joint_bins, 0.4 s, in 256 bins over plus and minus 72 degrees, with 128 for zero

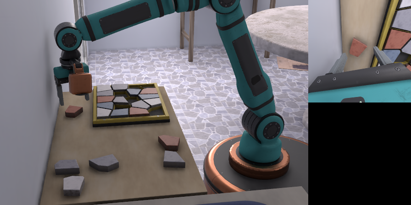R joints -16 18 87 0 75 -100, 804 215 858, -1 0 -100, -90 -44 1, 80. Camera 548 1505 1423, -2 -91 -41, -100 2 -1

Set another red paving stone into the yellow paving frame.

128 129 129 128 126 125 187
